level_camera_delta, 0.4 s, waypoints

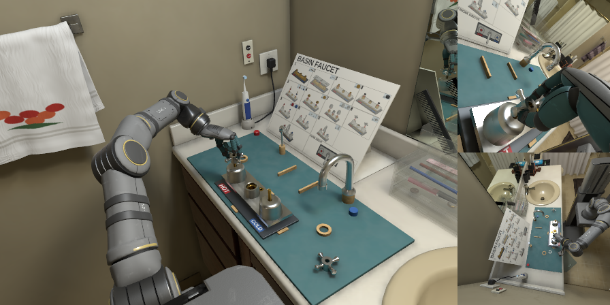R -46 515 779, 25 96 -9, 86 -26 -43, 9, tips 13 24 104, 14 55 105, 5 37 53. Base. Camera 630, -6 54 84, 99 11 0

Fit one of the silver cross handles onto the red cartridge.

R500513500500499500491t502513496i501488496m500500501 B500500500
